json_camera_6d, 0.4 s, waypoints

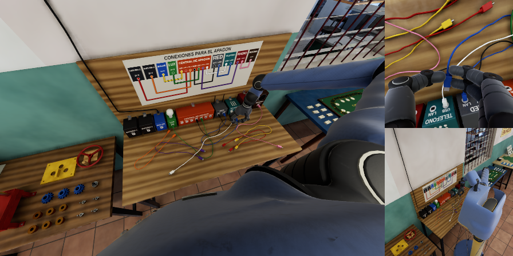R 345 -50 1006, -9 56 83, -100 -7 -6, 7, tips 0 -18 158, 15 9 160, -15 14 160. Base. Head -20 54. Camera 881, 0 -58 -81
{"arm": {"position": [0.345, -0.050, 1.006], "rotation": [-0.028, 0.829, -0.559, -0.996, -0.073, -0.059], "gripper": 0.007, "thumb": [0.000, -0.018, 0.158], "index": [0.015, 0.009, 0.160], "middle": [-0.015, 0.014, 0.160]}, "base": [0.000, 0.000, 0.000], "head": [-0.349, 0.944]}

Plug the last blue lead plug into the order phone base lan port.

{"arm": {"position": [0.408, -0.097, 1.084], "rotation": [0.249, 0.812, -0.528, -0.962, 0.143, -0.235], "gripper": 0.000, "thumb": [0.000, -0.007, 0.153], "index": [0.015, 0.000, 0.155], "middle": [-0.015, 0.005, 0.156]}, "base": [0.000, 0.000, -0.001], "head": [-0.349, 0.943]}
